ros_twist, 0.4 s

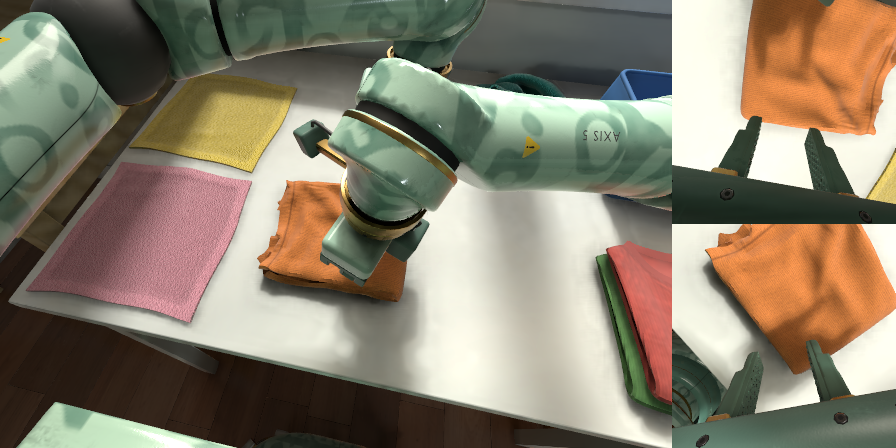R 398 21 103, 14 9 -99, 93 -36 10, 44. L 541 9 103, -10 10 -99, 1 100 10, 44. Base. Head 12 57. Camera 215 14 447, 53 11 -84, 20 -98 0

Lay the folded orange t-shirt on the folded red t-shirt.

right_twist: {linear: {x: 0.003, y: -0.030, z: -0.004}, angular: {x: 0.15, y: 0.03, z: -0.66}}
right_gripper: {position: 0.044}
left_twist: {linear: {x: 0.002, y: -0.040, z: -0.011}, angular: {x: 0.05, y: 0.01, z: 0.00}}
left_gripper: {position: 0.044}
cmd_vel: {linear: {x: 0.000, y: 0.000}, angular: {z: 0.000}}
head: {pan: 0.00, tilt: 0.00}
